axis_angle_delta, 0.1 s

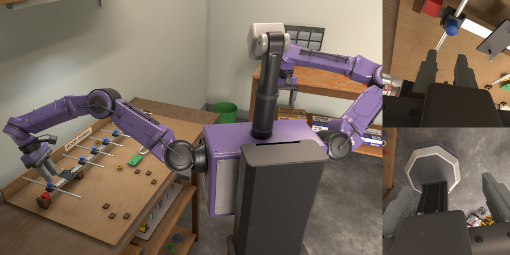R 380 -188 300, 0 0 -100, 0 -100 0, 94. L 234 717 133, -9 -32 -94, 97 -25 0, 27. Base. Camera -676 287 859, 85 -9 -52, -11 -99 -1

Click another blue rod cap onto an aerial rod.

right position: 0.0 -0.1 0.0
left position: 0.0 0.0 0.0
base: 0.0 0.0 -0.1
